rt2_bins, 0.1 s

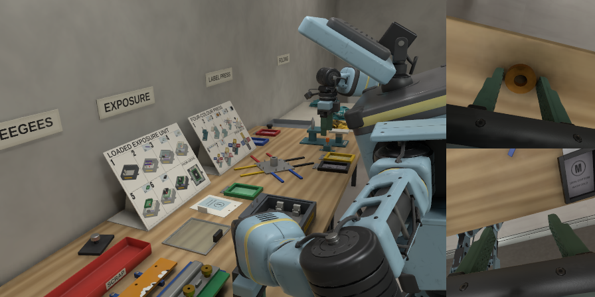R 330 -408 227, 0 0 -100, -5 -100 0, 72. L 306 388 12, -1 -1 -100, 0 100 -1, 46. Base. Camera 44 956 609, 46 -83 -31, -88 -47 -6

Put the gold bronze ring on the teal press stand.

0 128 128 128 128 128 128 87 128 128 128 128 128 128 188 128 128 128
